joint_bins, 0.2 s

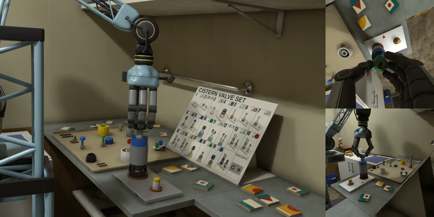R joints 7 35 -86 123 36 62 85, 175 -465 196, -7 3 -100, -96 28 7, 35, tips 0 -28 175, 30 20 177, 0 30 178, -30 20 177. Torso joints 500. Base. Camera -818 -86 447, 89 -41 -19, -40 -91 6

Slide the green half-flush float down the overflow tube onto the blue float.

132 130 134 131 132 123 126 34 128 128 128 128 128 128 128 128 128 128 128 128 128 128 128 128
